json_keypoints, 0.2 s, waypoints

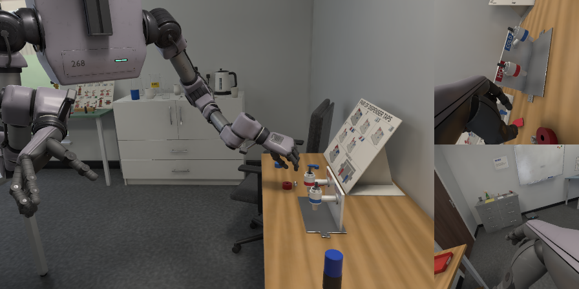R 455 -210 289, 68 30 -67, 38 -93 -3, 96, tips 15 -12 123, 26 105 124, 5 106 125, -16 106 122, -40 102 103. L 327 532 96, 4 54 -84, -96 -20 -18, 14, tips 15 -26 124, 22 -67 126, 5 -44 74, -11 -40 66, -27 -38 59. Base. Camera 1054 -288 525, -78 55 -30, 58 81 -5
{"right": {"points": [373.2, -245.9, 369.4, 433.3, -156.6, 290.8, 477.0, -264.0, 287.8], "thumb": [15.0, -12.0, 123.1], "index": [25.9, 105.4, 124.4], "middle": [5.0, 106.3, 125.3], "ring": [-16.1, 106.2, 121.7], "little": [-39.7, 102.0, 103.2]}, "left": {"points": [322.5, 467.8, 197.0, 310.9, 529.0, 93.1, 343.8, 535.9, 99.1], "thumb": [15.2, -26.2, 124.3], "index": [22.3, -67.2, 125.5], "middle": [5.0, -43.6, 74.1], "ring": [-11.3, -40.4, 66.1], "little": [-27.1, -37.8, 59.1]}, "base": [0.0, 0.0, 0.000]}

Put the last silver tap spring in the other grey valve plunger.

{"right": {"points": [373.4, -246.5, 369.6, 433.7, -157.5, 290.8, 477.2, -265.0, 288.1]}, "left": {"points": [306.7, 494.7, 166.4, 294.4, 551.4, 59.9, 327.5, 558.6, 65.5], "thumb": [15.3, -26.2, 124.3], "index": [21.9, -66.6, 125.1], "middle": [5.0, -43.6, 73.6], "ring": [-11.4, -40.4, 66.2]}, "base": [0.1, -0.1, 0.000]}
